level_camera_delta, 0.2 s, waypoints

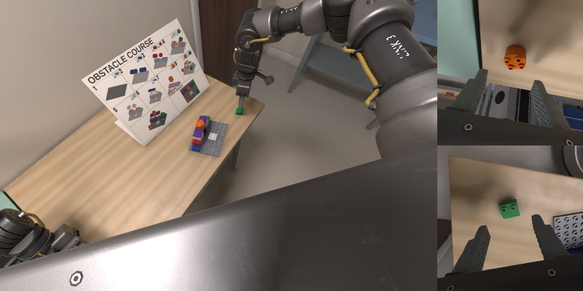R 96 592 533, 0 100 0, -21 0 -98, 56. L -369 622 -37, 44 84 -33, 60 0 80, 58. Camera 680, 0 88 47, 100 0 0

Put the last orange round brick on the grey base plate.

R500500500 L501508501500500500500
